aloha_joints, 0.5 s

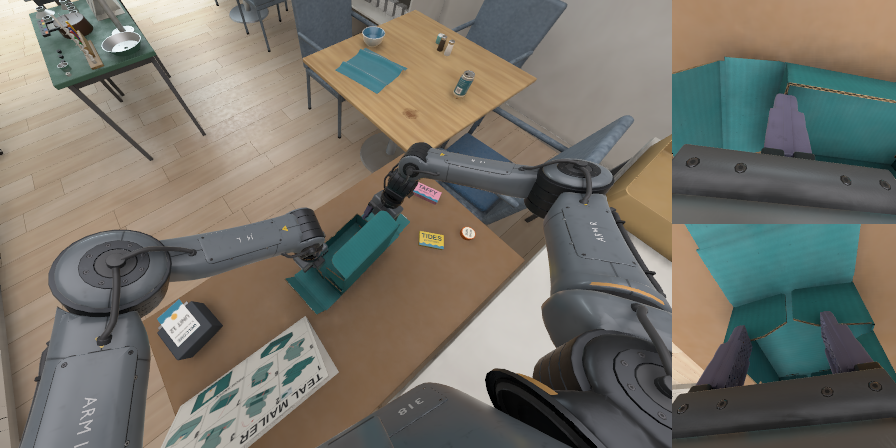R joints 68 55 -91 89 -63 5 15, 462 -293 80, -6 31 -95, -96 -28 -3, 73. L joints 92 -5 -125 86 -55 3 21, 421 -41 83, 1 0 -100, 33 -94 0, 0. Torso joints 476. Base. Camera 215 -26 807, 38 -18 -91, -42 -91 0
[1.600, -0.090, -2.188, 1.497, -0.960, 0.061, 0.365, 0.00, 1.182, 0.963, -1.593, 1.550, -1.108, 0.094, 0.259, 0.77, 0.476, 0.000, 0.000, 0.000]

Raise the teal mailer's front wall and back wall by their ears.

[1.590, -0.086, -2.193, 1.496, -0.953, 0.063, 0.359, 0.00, 1.227, 0.832, -1.641, 1.457, -1.259, 0.050, 0.292, 0.90, 0.474, 0.000, 0.000, -0.001]
